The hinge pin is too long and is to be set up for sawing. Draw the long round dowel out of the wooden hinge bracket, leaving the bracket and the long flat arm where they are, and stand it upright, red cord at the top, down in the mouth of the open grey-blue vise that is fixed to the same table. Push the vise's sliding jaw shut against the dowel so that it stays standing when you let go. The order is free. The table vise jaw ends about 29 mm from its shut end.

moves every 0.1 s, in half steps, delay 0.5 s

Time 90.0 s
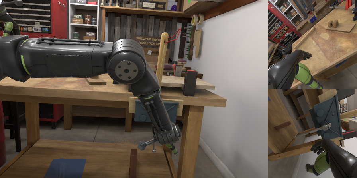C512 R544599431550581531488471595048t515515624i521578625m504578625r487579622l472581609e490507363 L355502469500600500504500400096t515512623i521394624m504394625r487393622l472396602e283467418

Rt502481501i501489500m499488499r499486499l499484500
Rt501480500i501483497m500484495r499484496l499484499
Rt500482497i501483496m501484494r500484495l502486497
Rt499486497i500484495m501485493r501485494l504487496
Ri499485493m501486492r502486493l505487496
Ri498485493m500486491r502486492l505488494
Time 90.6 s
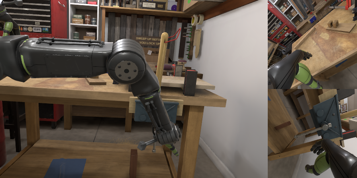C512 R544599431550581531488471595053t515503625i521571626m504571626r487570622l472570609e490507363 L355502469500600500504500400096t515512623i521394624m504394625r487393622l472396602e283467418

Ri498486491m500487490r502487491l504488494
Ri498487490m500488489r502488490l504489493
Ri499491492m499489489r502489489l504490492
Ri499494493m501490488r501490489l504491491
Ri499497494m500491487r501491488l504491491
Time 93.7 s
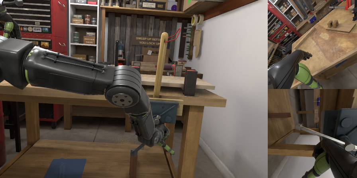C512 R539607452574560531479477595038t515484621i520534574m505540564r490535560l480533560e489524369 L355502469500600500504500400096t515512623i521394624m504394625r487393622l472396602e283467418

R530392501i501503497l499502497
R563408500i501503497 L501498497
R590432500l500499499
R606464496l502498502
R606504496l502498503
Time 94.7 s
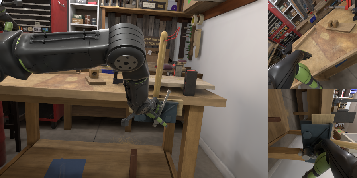C512 R533574453574560531478478595042t515484621i521542564m505540564r490538558l479538552e490500360 L355502469500600500504500400096t515512623i521394624m504394625r487393622l472396602e283467418

R432592497
R407568499
R396526499
R388490499
R399450502
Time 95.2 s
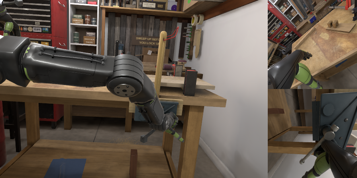C512 R551593454574560531479477595042t515484621i520542564m505540564r491538559l479538554e490519368 L355502469500600500504500400096t515512623i521394624m504394625r487393622l472396602e283467418

R418418502
R449394504l499500500
R486384503
R526390502
R559404499e498452467 L501498497
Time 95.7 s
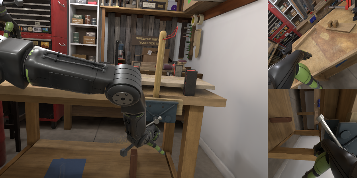C512 R528607453573561531479477595042t515484621i520542564m505540564r490538559l479538554e489522369 L355502470500600500504500400096t515512623i521394624m504394625r487393622l472396602e283467418

R588428498l500500501
R604460495l501501501
R606498496l502501501
R600534496i501500500r499499500l501500500
R578568495i501500500
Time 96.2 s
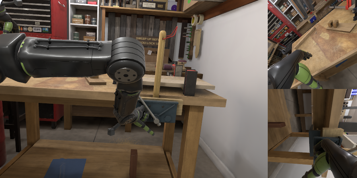C512 R518583454574560531478478595042t515484621i520542564m505540564r490538559l479538554e490506362 L354502470500600500504500400096t515512623i521394624m504394625r487393622l472396602e283467418

R549594496
R510602499
R472600499
R436594498
R410574500
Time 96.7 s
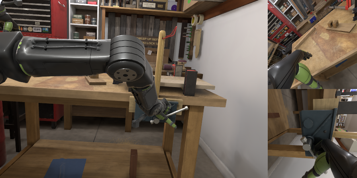C512 R544577455574560531479478595043t515484621i520542564m505540564r490538559l479538555e490508361 L355502469500600500504500400096t515512623i521394624m504394625r487393622l472396602e283467418

R397532500 L497498499
R389494501 L497498497
R397456500
R414422501
R445396506
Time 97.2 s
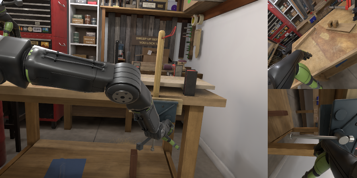C512 R545603455573561531479477595043t515484621i521542564m505540564r490537559l479538555e489524371 L355502469500600500504500400096t515512623i521394624m504394625r487393622l472396602e283467418

R480384502l500500499
R519388500499502498500
R554402499 L501498497
R561426499r500501500l500499501
R536458494
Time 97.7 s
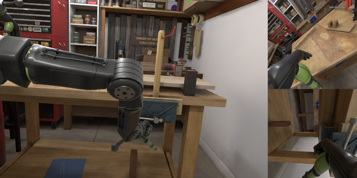C512 R518598455573560531478477595043t515484621i521542564m505540564r490537559l479538555e490514366 L355502469500600500504500400096t515512623i521394624m504394625r487393622l472396602e283467418

Rl501500502
R511490494 L499498498
Rl502501502
Rl502502502
R504494492l501502501 L497498497
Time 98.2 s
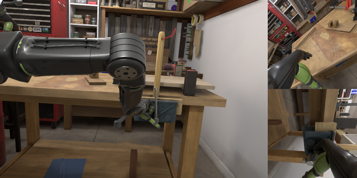C512 R524577456574559531478478595043t515484621i521542564m505540564r490537558l479538554e490504359 L355502470500600500504500400096t515512623i521394624m504394625r487393622l472396602e283467418

R494502487
R486508471l500501500
R480510452l499499499e498484473
R481506443 L497498497
R485504442r500499500
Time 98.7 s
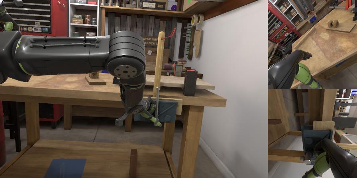C512 R524576456575559531478479595043t515484621i521542564m505540564r491539559l480538555e490504359 L355502470500600500504500400096t515512623i521394624m504394625r487393622l472396602e283467418

R492502456
R496498480
R500498494 L500498500
hold
R499498498 L497498499
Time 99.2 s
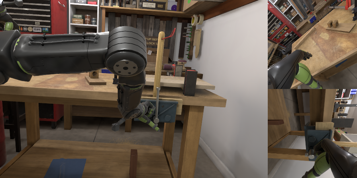C512 R522578447575559530479478595043t515484621i521542564m505540564r490538559l479538554e490501354 L355502469500600500504500400096t515512623i521394624m504394625r487393622l472396602e283467418

hold
R497496499t500513503i499496512m500499517r500498516l502495511
R497494491t500521503i500506543m499527554r498520552l502500537
R497494478i500542559m499549558r497551560l497527554
R499492465t500509501i501544547m499550540r497549544l492554542
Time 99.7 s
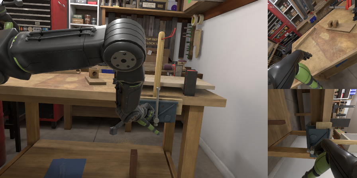C512 R521579441574560530479478595043t515484621i521542564m505540564r490538559l478538554e489499352 L355502469500600500504500400096t515512623i521394624m504394625r487393622l472396602e283467418

R499490454t501503500i500541520m499526512r499536514l492549519
R498488450i500518503m500509502r500514501l498526501
R498490450t500501499i500509500m500503500l500509498
R499492460l500506498
R499494473t499500500l499506499
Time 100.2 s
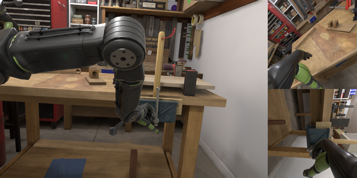C512 R520578438574560530479478595047t515503625i521560617m504571621r488566617l478547602e489496350 L355502469500600500504500400096t515512623i521394624m504394625r487393622l472396602e283467418

R497496486l499504499
hold
hold
hold
hold
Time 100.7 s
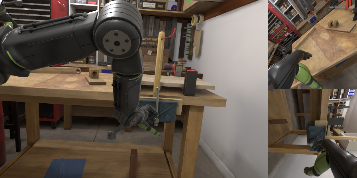C512 R521576426574560530479478595069t515505624i521589626m504589625r488590622l473589609e486491344 L355502469500600500504500400096t515512623i521394624m504394625r487393622l472396602e283467418

hold
hold
hold
hold
hold
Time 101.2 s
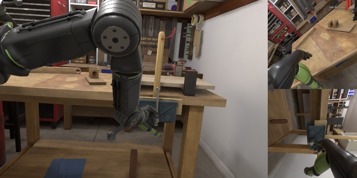C512 R521576425574560530479478595070t515505625i521590625m504589625r488590622l472591608e486490344 L355502469500600500504500400096t515512623i521394624m504394625r487393622l472396602e283467418

hold
hold
hold
hold
hold
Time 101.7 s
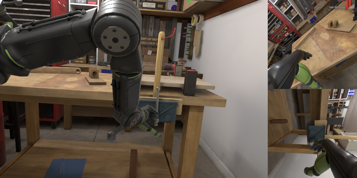C512 R521576425574560530479478595070t515505625i521590625m504589625r488590622l472592608e486490344 L355502469500600500504500400096t515512623i521394624m504394625r487393622l472396602e283467418

done
